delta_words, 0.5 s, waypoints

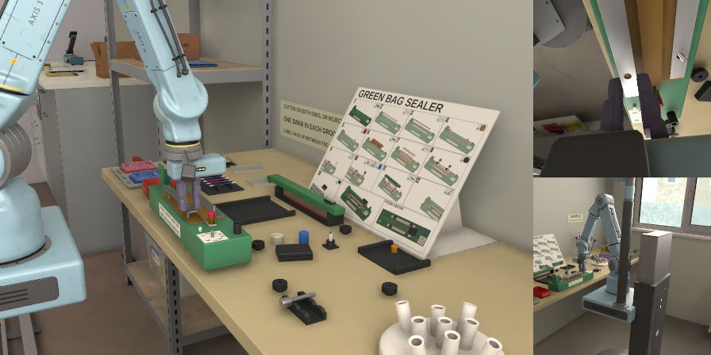R -152 329 953, 1 100 0, 90 -1 44, 15. Base. Camera 417, 0 28 96, 100 0 0

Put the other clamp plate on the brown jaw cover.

R down 8 tipaway 0 close 15 B500500500
